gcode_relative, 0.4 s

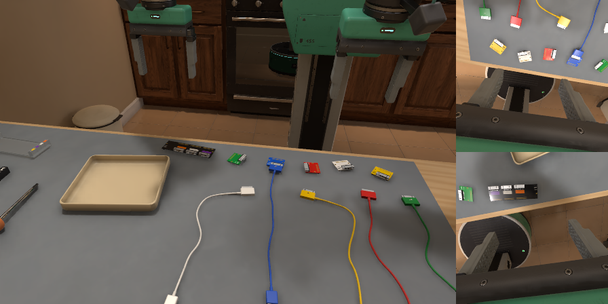R 426 -381 176, 0 0 -100, -2 -100 0, 97. L 517 -14 191, -14 0 -99, 1 -100 0, 77. Camera 1005 -147 382, -82 -15 -56, -18 98 0

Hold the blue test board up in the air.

T1 G91 G1 X11.2 Y79.3 Z-32.0 A0.2 B0.0 C-2.6 S85.1
T2 G91 G1 X35.0 Y-65.6 Z-0.9 A0.2 B15.8 C0.5 S49.4
